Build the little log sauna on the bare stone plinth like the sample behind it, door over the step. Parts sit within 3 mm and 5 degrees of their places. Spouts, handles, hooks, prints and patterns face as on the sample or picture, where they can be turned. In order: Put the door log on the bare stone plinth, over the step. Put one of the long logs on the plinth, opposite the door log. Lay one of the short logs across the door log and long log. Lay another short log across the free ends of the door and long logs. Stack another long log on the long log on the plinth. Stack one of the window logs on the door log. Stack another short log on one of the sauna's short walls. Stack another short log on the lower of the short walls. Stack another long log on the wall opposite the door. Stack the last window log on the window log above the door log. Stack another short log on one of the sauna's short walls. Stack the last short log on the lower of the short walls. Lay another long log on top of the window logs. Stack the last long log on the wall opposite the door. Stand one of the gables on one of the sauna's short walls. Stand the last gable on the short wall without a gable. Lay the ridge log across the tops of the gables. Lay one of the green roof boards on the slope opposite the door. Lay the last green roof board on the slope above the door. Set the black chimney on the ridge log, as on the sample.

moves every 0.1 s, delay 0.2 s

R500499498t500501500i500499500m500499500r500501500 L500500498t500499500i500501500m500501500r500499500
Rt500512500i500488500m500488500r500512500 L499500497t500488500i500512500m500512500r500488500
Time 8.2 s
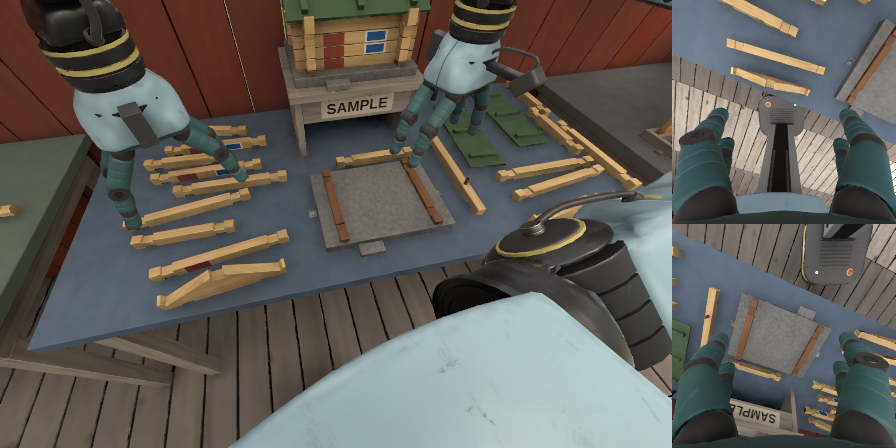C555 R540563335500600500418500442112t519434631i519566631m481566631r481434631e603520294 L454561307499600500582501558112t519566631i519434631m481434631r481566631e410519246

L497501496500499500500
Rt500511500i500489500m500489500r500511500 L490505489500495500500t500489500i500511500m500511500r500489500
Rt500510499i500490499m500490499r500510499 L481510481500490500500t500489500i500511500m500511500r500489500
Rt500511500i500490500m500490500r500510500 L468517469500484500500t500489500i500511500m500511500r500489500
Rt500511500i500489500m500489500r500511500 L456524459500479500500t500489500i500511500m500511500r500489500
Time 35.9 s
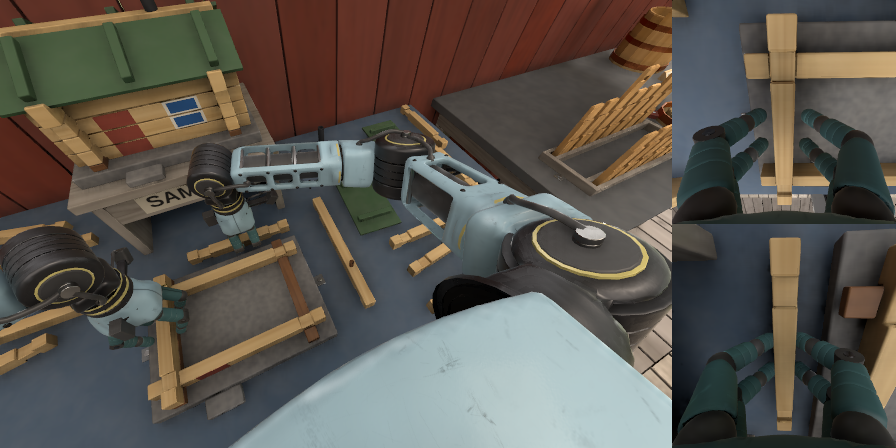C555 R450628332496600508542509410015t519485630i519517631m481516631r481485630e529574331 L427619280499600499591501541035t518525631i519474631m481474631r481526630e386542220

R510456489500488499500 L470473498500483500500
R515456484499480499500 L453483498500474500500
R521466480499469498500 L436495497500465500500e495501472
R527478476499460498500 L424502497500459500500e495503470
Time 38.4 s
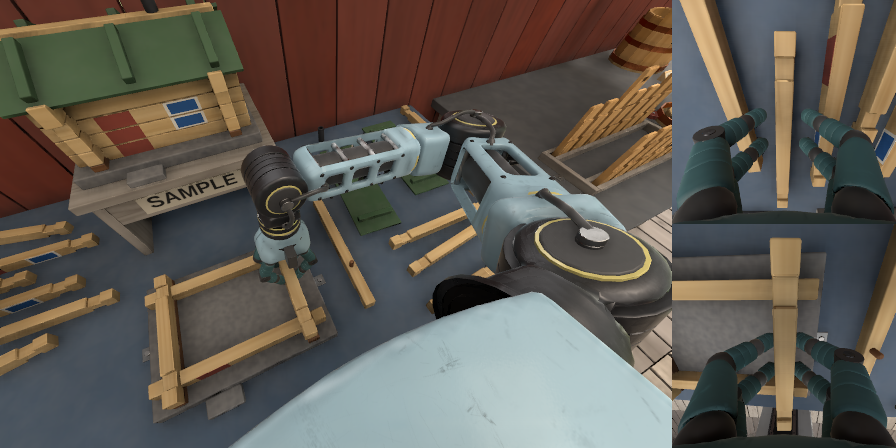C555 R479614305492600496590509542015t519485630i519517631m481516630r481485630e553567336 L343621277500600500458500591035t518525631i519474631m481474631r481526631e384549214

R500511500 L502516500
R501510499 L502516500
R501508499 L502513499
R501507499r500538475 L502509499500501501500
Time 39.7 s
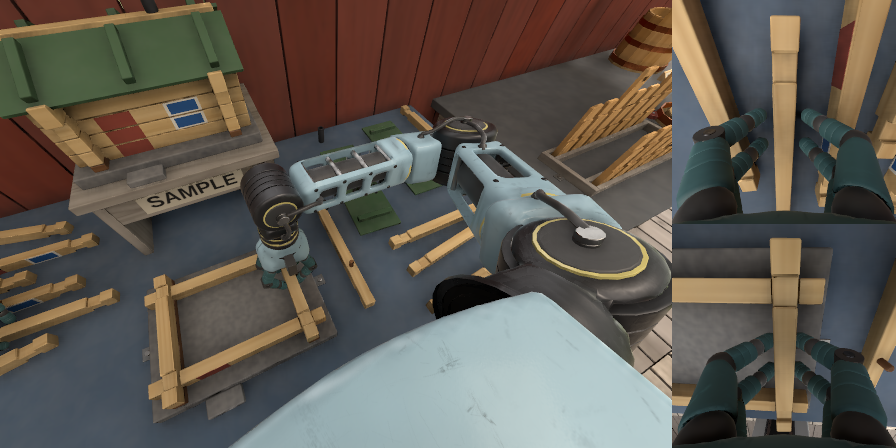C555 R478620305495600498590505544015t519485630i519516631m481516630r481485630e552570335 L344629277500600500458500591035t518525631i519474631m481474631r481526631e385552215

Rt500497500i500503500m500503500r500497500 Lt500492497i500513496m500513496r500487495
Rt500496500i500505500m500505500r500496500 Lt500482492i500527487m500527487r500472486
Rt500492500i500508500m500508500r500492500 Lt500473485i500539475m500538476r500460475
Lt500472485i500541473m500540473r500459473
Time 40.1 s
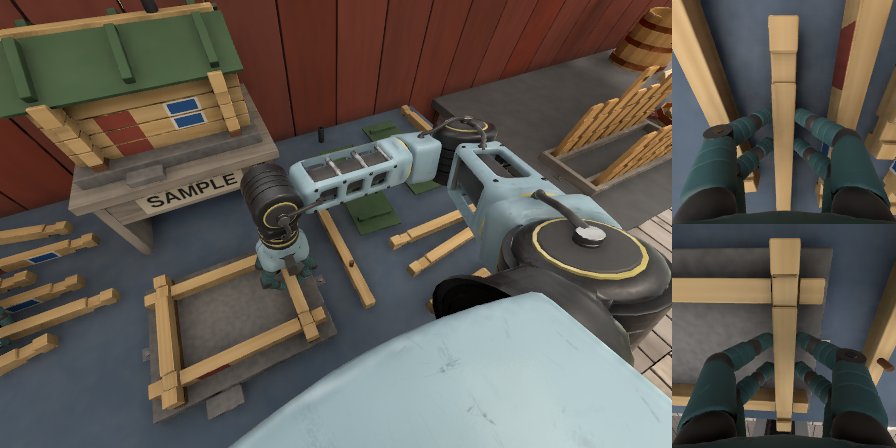C555 R478620305495600498590505544021t519482630i519519631m481519631r481482630e552570335 L344629277500600500458500591018t518517630i519483631m481483631r481517630e385552215

R501499500i500504500m500504500 L501498500t500473485i500541472m500541472
R501495500t500498501r500498501 L501493500i500541471
R502490501 L502486500
R506479503 L505471501
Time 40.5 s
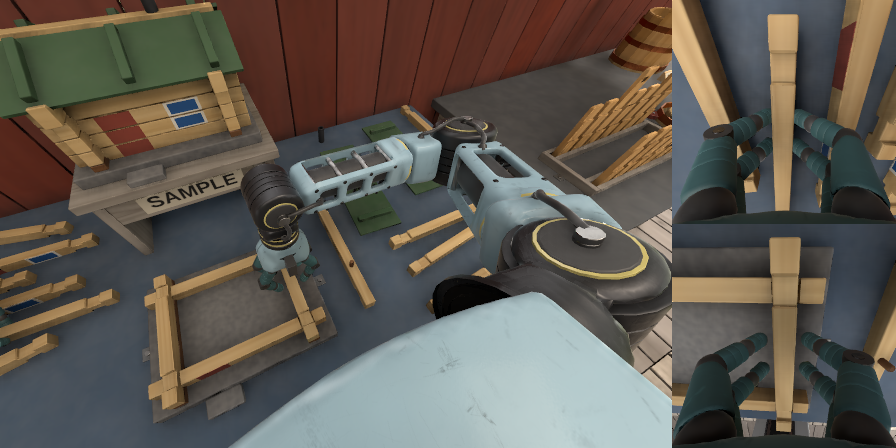C555 R478620305495600498590505544035t519475630i519526631m481525631r481475630e552570335 L344629277500600500458500591015t518514629i519483631m481483630r481515630e385552215

R511470508 L512458502
R522471517 L525452506
R533479527 L540455510
R544490538500501499500 L558467515e500482492
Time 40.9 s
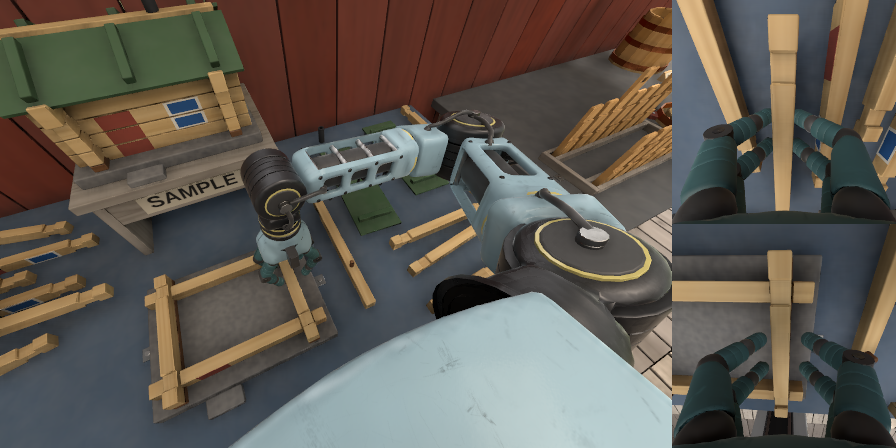C555 R480614306495600498590506544035t519475631i519526631m481525631r481475631e553568336 L346620278500600500458500591015t518515629i519483630m481483630r481515630e384549213

R553498546 L572478519e501485498
R559502551 L581488521500499499500e502488504
R562503553501500499500 L584492521e503489511
R562503554501500498500 L586493521
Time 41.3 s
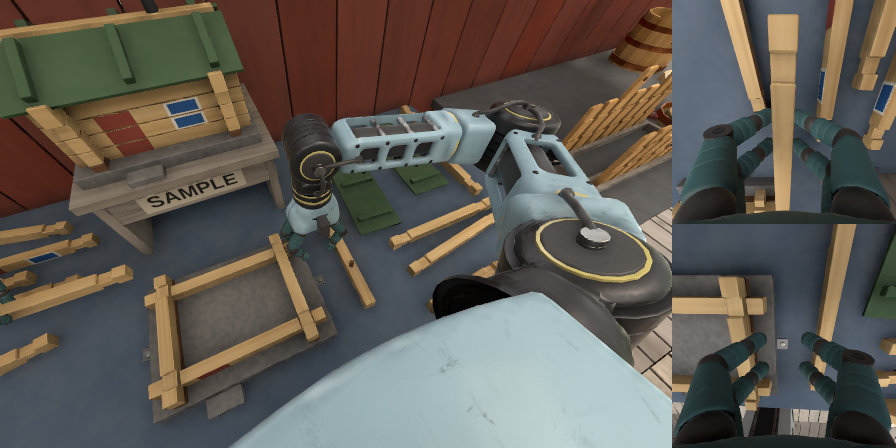C555 R493610319495600497590505543035t519475631i519526631m481525631r481475631e568563334 L363610283499600500458499591015t518515629i519483630m481483630r481515630e384543209

R562503554 L586494521500500498500
R562504554 L586494522
R563504554 L586495522
R563503554501500499500 L586494522e515490541
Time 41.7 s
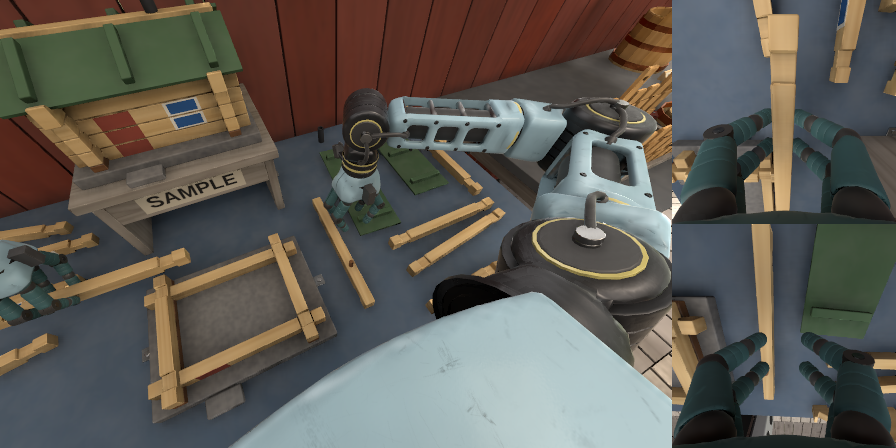C555 R513611336496600498590504543035t519475631i519526631m481525631r481475631e588557325 L389608290499600500458499591015t518515629i519483630m481483630r481515630e385539213

R563503554 L585495521e518490543
R562503554502500498500 L579495519500499498500e520491542
R562503554 L571496517
R561503553 L554501513
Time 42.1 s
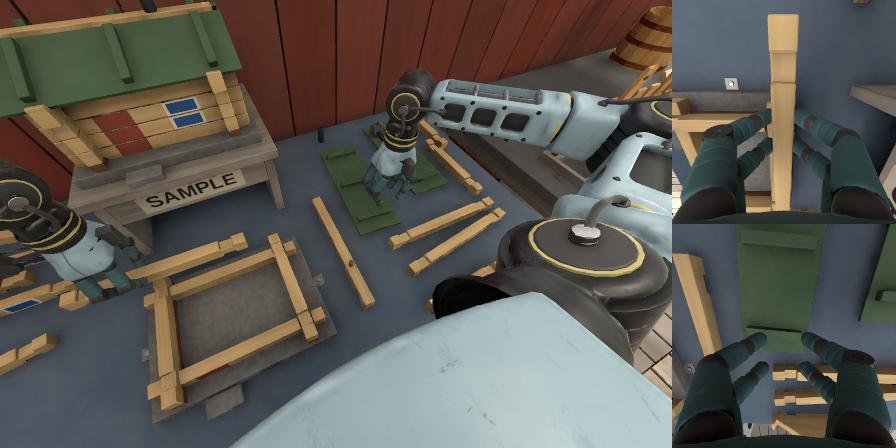C555 R532612354497600497590504543035t519475631i519526631m481525631r481475631e598552315 L416606297499600500458500591015t518515629i519483630m481483630r481515630e389536225

R561503553501501498500 L538508509
R561503553 L521512504
R560503553 L510513501
R560503553502500498500 L503509499
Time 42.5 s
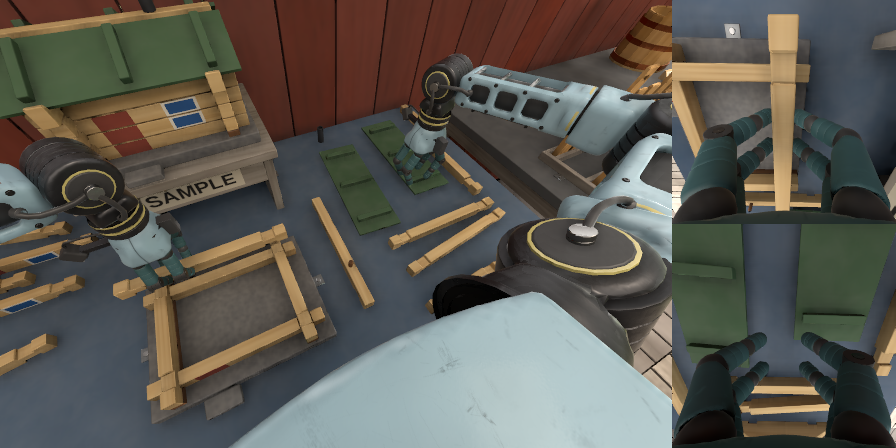C555 R552614372498600498590503543035t519475631i519526631m481525631r481475631e601550312 L432607301500600500457500590015t518515629i519483630m481483630r481515630e394535236

R559503552 L501505499
R554503548
R547504541
R534508530
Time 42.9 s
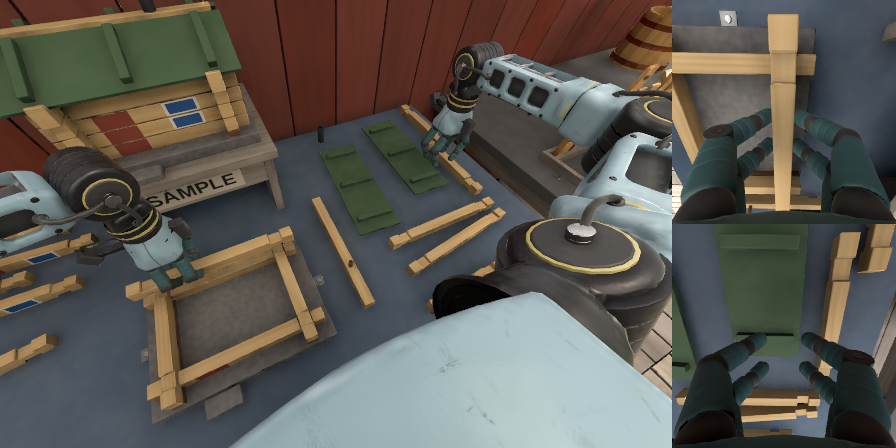C555 R571615389499600499590502543035t519475631i519526631m481525631r481475631e597553316 L434610302501600500457500590015t518515629i519483630m481483630r481515630e395536238

R522513519
R510515510
R504513504
R501509501
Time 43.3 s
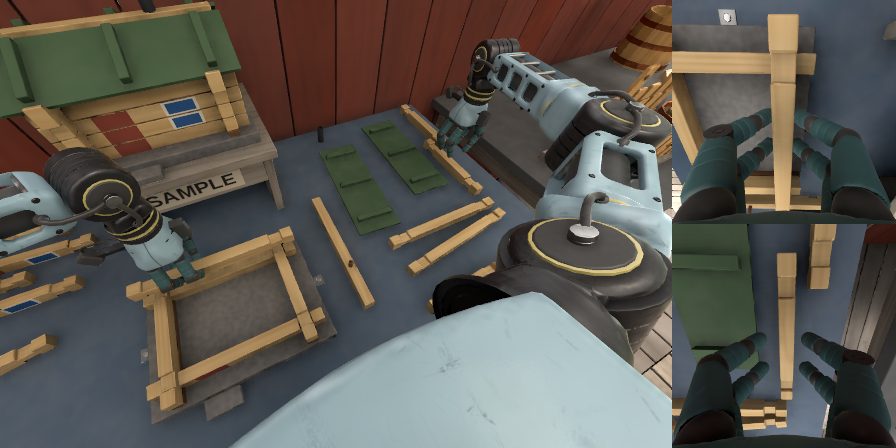C555 R583617399499600499590501543035t519475631i519526631m481525631r481475631e590556322 L434610302501600500457500590015t518515629i519483630m481483630r481515630e395536237

R499504499
hold
hold
hold
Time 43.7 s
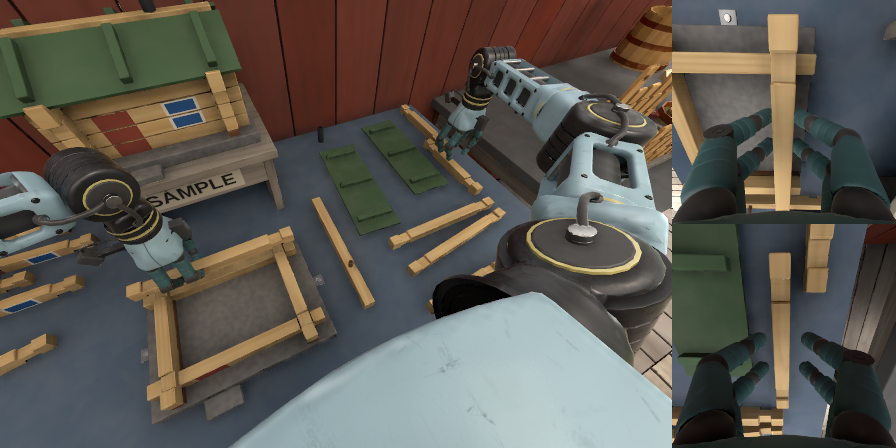C555 R584621400500600500590501543035t519475631i519526631m481525631r481475631e588558324 L434610302501600500457500590015t518515629i519483630m481483630r481515630e395536238

Li500541471m500541471
hold
R499499498 L499499498
hold
R499498498
R499498498
hold
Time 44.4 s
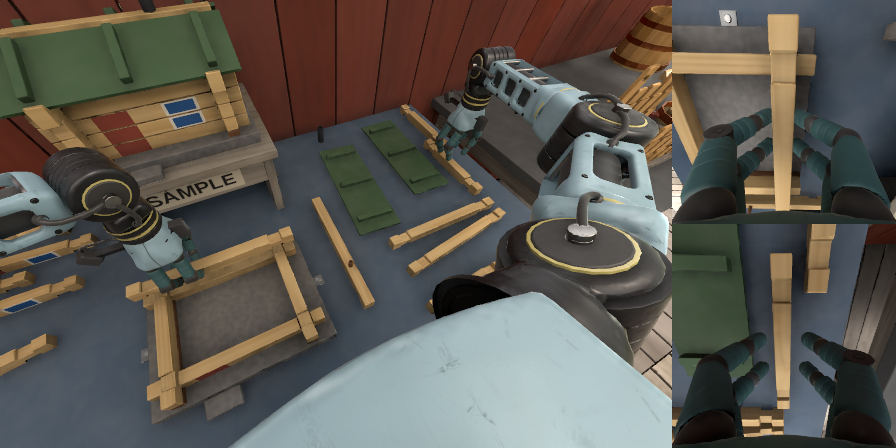C555 R583621400500600500590500543035t519475631i519526631m481525631r481475631e589558323 L434610302501600500457500590015t518515629i519483630m481483630r481515630e395536237

hold
R499501498 L499503499
R498504498 L499506499
R498508498501501499500 L498511499
R498512498 L498513498500501500500
R499515498e497501503 L499512498
